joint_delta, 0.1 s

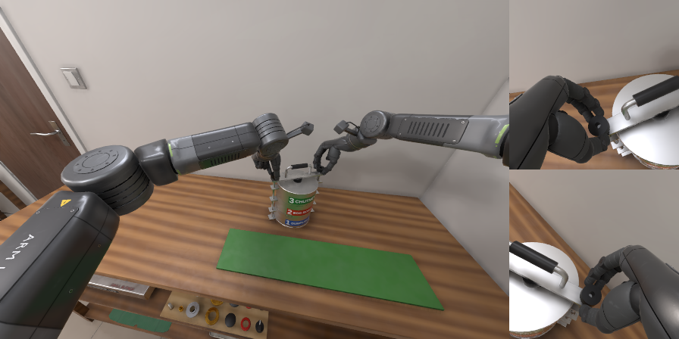R joints -51 142 42 73 136 -39 3, 629 -246 220, -6 23 -97, 97 24 0, 26, tips 15 26 124, 24 66 126, 7 67 126, -10 43 56, -22 42 51. L joints 104 6 -87 75 63 -80 90, 591 -73 222, 5 -24 -97, -97 -24 1, 23, tips 17 -27 124, 24 -65 126, 6 -65 125, -10 -42 59, -22 -41 53. Torso joints 262. Base. Head -1 29. Camera 118 -2 551, 84 -1 -55, -1 -100 0

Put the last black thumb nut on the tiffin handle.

R570543395568430577731497t500501500i500497500m500499499r500500500l500500500 L481533524508532571351485t499497499i499503499m500501500r500501502l500501501 B500500500
